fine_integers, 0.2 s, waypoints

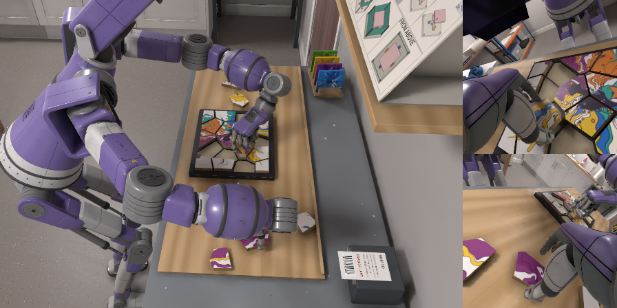R 444 -431 44, 0 0 -100, -14 99 0, 43, tips 15 7 125, 15 87 126, 6 43 74, -10 40 66. L 491 -101 51, -1 -1 -100, 90 43 -1, 36, tips 15 -11 124, 15 -81 125, 6 -45 63, -10 -42 56. Base. Camera 247 -1088 986, 14 71 -69, 98 -20 0
44408,-43091,4379,2160,-31335,-66,4302,1457,690,12491,1498,8658,12553,632,4326,7392,-973,4032,6581,49100,-10091,5139,-16762,-26539,212,3622,1486,-1138,12438,1505,-8053,12549,627,-4469,6312,-991,-4240,5612,0,0,0

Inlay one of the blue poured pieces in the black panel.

44406,-43212,4299,2150,-31332,10,4285,1454,699,12492,1498,8673,12552,634,4345,7369,-971,4032,6590,49130,-10051,5166,-16717,-26583,189,2110,1597,-2340,12353,1589,-6876,12448,629,-4474,6310,-989,-4243,5605,-2,5,-1
